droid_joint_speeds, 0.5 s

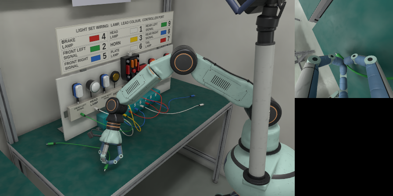R joints -32 48 80 38 46 72, 429 433 43, -20 48 -86, 32 -79 -52, 5, tips 0 -11 130, 8 3 132, -10 5 132. Torso joints 254. Base. Camera -205 989 774, 54 -71 -44, -79 -62 2

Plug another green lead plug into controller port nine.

[0.29, -0.55, 0.76, 0.14, -0.06, -0.05, 1.00, 0.000, 0.005, -0.001, -0.006, -0.003, -0.004, 0.005, -0.004, -0.004, 0.000, 0.000, 0.000, 0.000]
